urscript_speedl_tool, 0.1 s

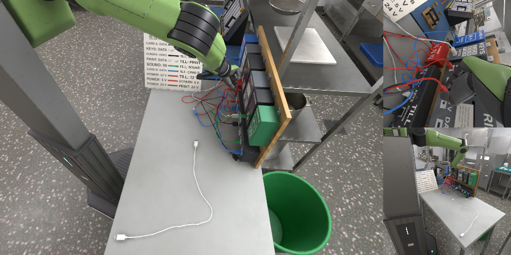R 210 580 669, 53 83 -19, 28 4 96, 1, tips 17 37 123, 16 61 125, 7 46 62, -10 43 56. Base. Camera 1628, 2 79 61, 100 -2 0

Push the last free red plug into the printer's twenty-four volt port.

speedl(in_tool([0.000, 0.000, 0.000, 0.00, 0.00, 0.00]), a=5)
rq_move(254)
set_thumb([0.000, 0.000, 0.000])
set_index([0.000, 0.000, 0.000])
set_middle([0.000, 0.000, 0.000])
set_ring([0.000, 0.000, 0.000])
set_base([0.000, 0.000, 0.00])
